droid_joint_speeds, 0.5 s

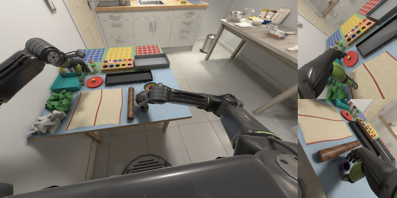R joints 56 31 -71 121 37 -81 51, 416 -19 31, -1 0 -100, 87 50 -1, 53, tips 15 13 125, 21 81 126, 4 81 126, -12 81 122, -28 84 110. L joints 79 53 -68 94 61 -75 39, 583 282 153, -1 0 -100, -100 0 1, 96, tips 15 12 123, 21 -106 124, 4 -106 125, -13 -107 122, -28 -104 102. Torso joints 337. Base. Camera 97 -9 519, 60 -9 -79, -14 -99 0

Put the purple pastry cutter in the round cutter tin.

[-0.01, 0.00, -0.01, -0.01, -0.02, 0.02, 0.00, 0.60, 0.000, 0.024, 0.000, 0.000, -0.024, 0.000, 0.000, -0.024, 0.000, 0.000, -0.023, 0.000, 0.000, -0.020, 0.000, 0.00, 0.00, 0.00, 0.00, 0.00, 0.00, 0.00, 0.00, 0.000, 0.000, 0.000, 0.000, 0.000, 0.000, 0.000, 0.000, 0.000, 0.000, 0.000, 0.000, 0.000, 0.000, 0.000, 0.000, 0.000, 0.000, 0.000]
